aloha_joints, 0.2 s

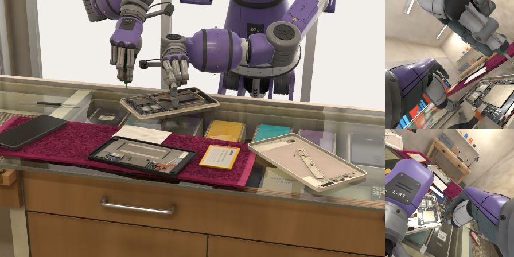R joints 92 53 -55 106 46 -77 41, 601 -246 66, 14 -7 -99, 99 3 14, 2, tips 15 38 124, 24 53 125, 6 56 125, -10 42 59. L joints 90 -12 -80 64 -27 -91 83, 650 -118 45, 71 28 -64, -64 -11 -76, 44, tips 14 -7 123, 15 -90 124, 6 -44 74, -10 -40 66. Torso joints 420. Camera 1964 187 538, -90 -18 -39, -20 98 2
[1.567, -0.212, -1.402, 1.118, -0.476, -1.585, 1.446, 0.46, 0.014, -0.007, 0.123, 0.015, -0.090, 0.124, 0.006, -0.044, 0.074, -0.010, -0.040, 0.066, 1.608, 0.934, -0.955, 1.848, 0.806, -1.348, 0.724, 0.02, 0.015, 0.038, 0.124, 0.024, 0.053, 0.125, 0.006, 0.056, 0.125, -0.010, 0.042, 0.059, 0.420]

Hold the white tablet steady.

[1.567, -0.214, -1.403, 1.115, -0.477, -1.584, 1.448, 0.50, 0.015, -0.003, 0.124, 0.015, -0.090, 0.124, 0.006, -0.044, 0.074, -0.010, -0.040, 0.065, 1.598, 0.955, -0.943, 1.836, 0.860, -1.289, 0.640, 0.00, 0.015, 0.042, 0.123, 0.023, 0.049, 0.124, 0.006, 0.055, 0.125, -0.010, 0.042, 0.059, 0.420]
